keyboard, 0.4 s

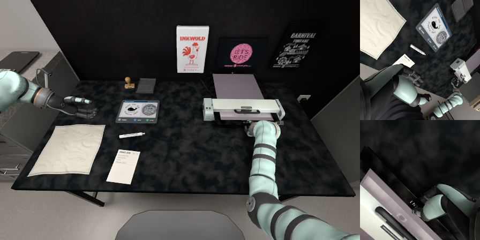R 345 636 476, 2 26 97, 0 97 -26, 0, tips 13 33 104, 18 44 106, 4 44 105. L -303 397 364, 100 -1 0, -1 -100 1, 30, tips 12 -18 104, 18 -61 105, 4 -61 105. Base. Head 0 48. Camera 676, 0 79 61, 100 0 0

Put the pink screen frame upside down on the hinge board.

R> r2 s2 L> r1 s3 B -70 1 0.0
